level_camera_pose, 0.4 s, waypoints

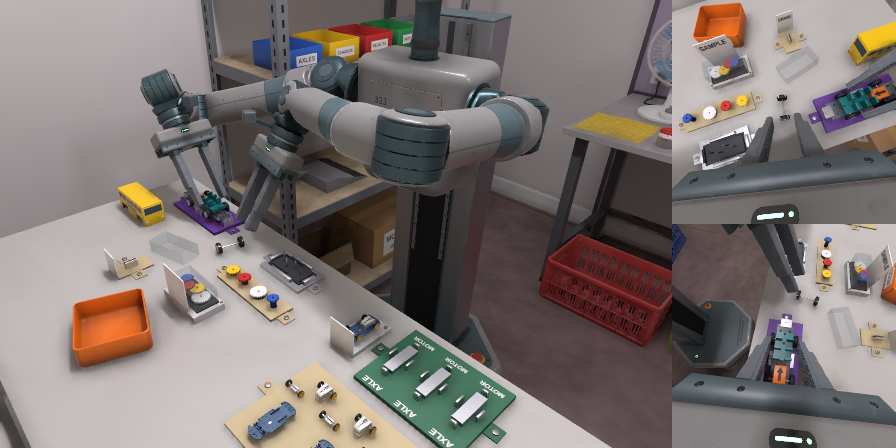R -281 536 1010, 40 82 -42, -73 1 -69, 49. L -180 529 897, -44 86 -27, -52 0 86, 39. Base. Camera 589, 0 52 86, 100 0 0
R430634502540582458427501431049 L455632474456586473448500586039 B500500500

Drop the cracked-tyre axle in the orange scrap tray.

R415624506540582458427501431068 L453641473456586474448500586036
